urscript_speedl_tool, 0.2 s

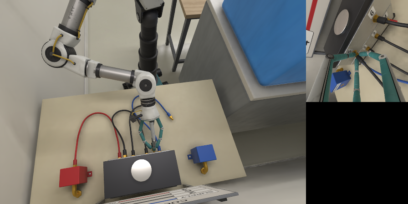R 36 733 104, 13 67 -73, -12 74 66, 14, tips 0 -12 199, 13 7 199, -13 6 200. Base. Camera 1716, 4 91 40, 100 -5 0

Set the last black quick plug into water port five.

speedl(in_tool([0.004, -0.009, 0.013, 0.00, 0.00, 0.00]), a=5)
rq_move(254)
set_thumb([0.000, 0.016, -0.007])
set_index([-0.011, -0.008, -0.003])
set_middle([0.017, -0.005, -0.008])
set_base([0.000, 0.000, 0.00])
